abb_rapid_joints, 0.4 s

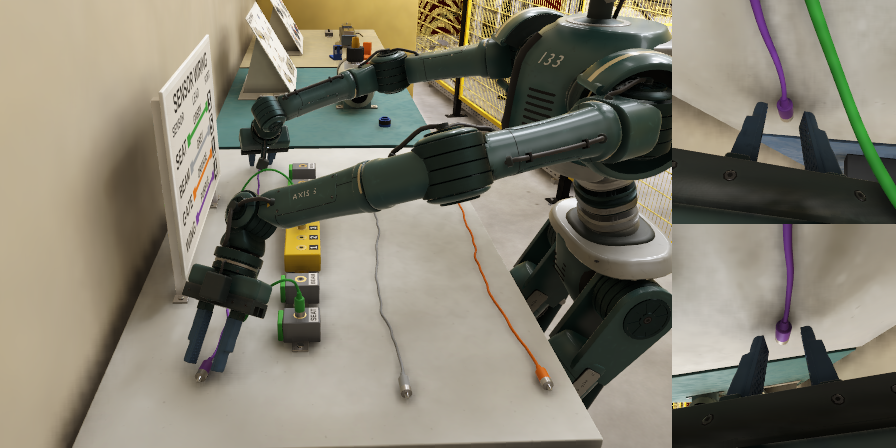R joints 76 29 -89 53 43 -88 -73, 631 -388 23, 16 -64 -75, 97 23 2, 34. L joints 88 26 -117 56 61 -72 -74, 653 366 22, 30 59 -75, -89 45 0, 34. Torso joints 397. Base. Camera 503 1040 568, -4 -89 -45, -100 4 0
T_ROB_R: MoveAbsJ [76.0,28.8,-89.2,53.3,43.0,-88.0,-72.5], vmax, fine, tool0;
T_ROB_R: g_MoveTo 34.1;
T_ROB_L: MoveAbsJ [88.4,26.4,-117.3,56.0,61.4,-72.3,-73.6], vmax, fine, tool0;
T_ROB_L: g_MoveTo 33.6;
Set_torso [396.6];
Set_base [0.0,0.0,0.0];

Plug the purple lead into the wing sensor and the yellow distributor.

T_ROB_R: MoveAbsJ [75.0,27.9,-89.2,51.5,42.7,-86.5,-72.5], vmax, fine, tool0;
T_ROB_L: MoveAbsJ [86.9,25.6,-117.2,54.1,61.1,-71.1,-73.7], vmax, fine, tool0;
